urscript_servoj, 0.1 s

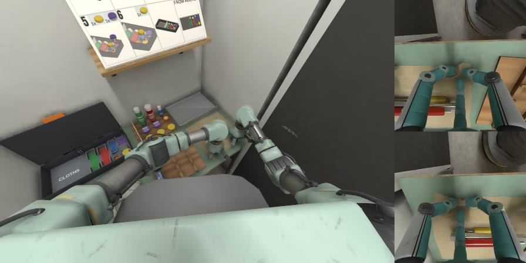R joints 29 19 -21 76 68 -121 -32, 510 -270 815, 0 0 -100, 2 100 0, 21, tips 0 -16 146, 18 10 146, -16 9 146. L joints 50 -10 -82 60 79 -99 69, 432 -129 815, 0 0 -100, -85 52 0, 18, tips 0 14 146, 16 -9 147, -16 -9 146. Torso joints 508. Base. Head -5 55. Camera 97 -8 1532, 57 -5 -82, -9 -100 0
servoj([0.5069, 0.3351, -0.3700, 1.3265, 1.1881, -2.1137, -0.5643]) # right
rq_move(217) # right
set_thumb([0.000, -0.016, 0.146]) # right
set_index([0.018, 0.010, 0.146]) # right
set_middle([-0.016, 0.009, 0.146]) # right
servoj([0.8775, -0.1778, -1.4387, 1.0453, 1.3838, -1.7242, 1.2035]) # left
rq_move(223) # left
set_thumb([0.000, 0.014, 0.146]) # left
set_index([0.016, -0.009, 0.147]) # left
set_middle([-0.016, -0.009, 0.146]) # left
set_torso([0.508])
set_base([0.000, 0.000, 0.0000])
set_head([-0.0870, 0.9586])

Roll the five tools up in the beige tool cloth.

servoj([0.5147, 0.3261, -0.3757, 1.3096, 1.1771, -2.1008, -0.5699]) # right
rq_move(229) # right
set_thumb([0.000, -0.012, 0.146]) # right
set_index([0.014, 0.008, 0.146]) # right
set_middle([-0.013, 0.007, 0.146]) # right
servoj([0.8802, -0.1846, -1.4345, 1.0125, 1.3786, -1.7090, 1.1751]) # left
rq_move(237) # left
set_thumb([0.000, 0.010, 0.146]) # left
set_index([0.011, -0.007, 0.147]) # left
set_middle([-0.012, -0.007, 0.146]) # left
set_base([0.000, 0.000, 0.0003])
